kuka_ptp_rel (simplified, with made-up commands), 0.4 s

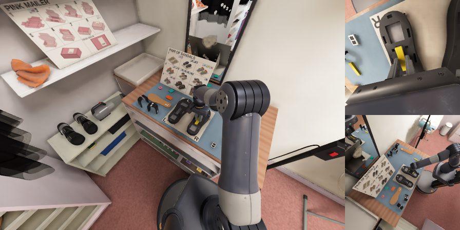R joints -40 52 71 -7 65 43, 460 305 64, -4 -17 -98, -1 98 -17, 17. Torso joints 511. Base. Camera 1 197 707, 48 34 -81, 58 -82 0

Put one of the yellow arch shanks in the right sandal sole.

PTP_REL {A1 1.73, A2 -2.68, A3 5.29, A4 3.82, A5 -8.37, A6 -2.90}
GRIP(0.0)
